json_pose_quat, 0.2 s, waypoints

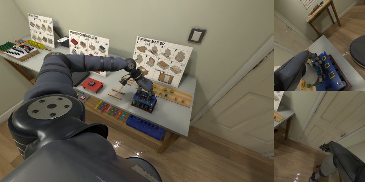R 358 -452 331, 0 0 -100, 100 0 0, 96, tips 15 -12 123, 21 106 124, 4 106 125, -13 107 122, -28 104 102. L 455 255 90, 1 0 -100, -22 97 0, 35, tips 15 -22 124, 24 -72 125, 6 -71 125, -10 -42 56, -22 -42 51. Base. Head 38 50. Camera 110 48 622, 50 40 -77, 62 -78 0
{"right": {"position": [0.358, -0.452, 0.331], "rotation": [0.001, -0.707, -0.707, 0.000], "gripper": 0.096, "thumb": [0.015, -0.012, 0.123], "index": [0.021, 0.106, 0.124], "middle": [0.004, 0.106, 0.125], "ring": [-0.013, 0.107, 0.122], "little": [-0.028, 0.104, 0.102]}, "left": {"position": [0.455, 0.255, 0.090], "rotation": [0.007, -0.112, 0.994, -0.002], "gripper": 0.035, "thumb": [0.015, -0.022, 0.124], "index": [0.024, -0.072, 0.125], "middle": [0.006, -0.071, 0.125], "ring": [-0.010, -0.042, 0.056], "little": [-0.022, -0.042, 0.051]}, "base": [0.000, 0.000, 0.000], "head": [0.670, 0.880]}

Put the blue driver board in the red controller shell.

{"right": {"position": [0.357, -0.452, 0.331]}, "left": {"position": [0.455, 0.255, 0.088], "gripper": 0.020, "thumb": [0.016, -0.034, 0.121], "index": [0.023, -0.066, 0.124], "middle": [0.006, -0.065, 0.123], "ring": [-0.011, -0.042, 0.056]}, "head": [0.667, 0.880]}
